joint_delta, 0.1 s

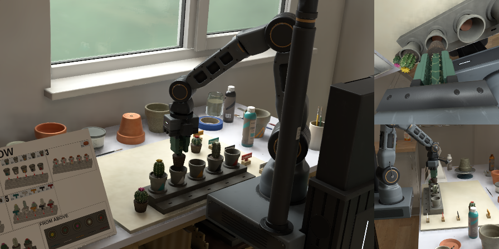R joints -33 3 129 0 48 47, 334 177 168, 0 0 -100, -24 -97 0, 21. Torso joints 434. Base. Camera -858 1238 846, 69 -63 -35, -65 -75 7

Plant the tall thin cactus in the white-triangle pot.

R496503504500493504479 B500500500
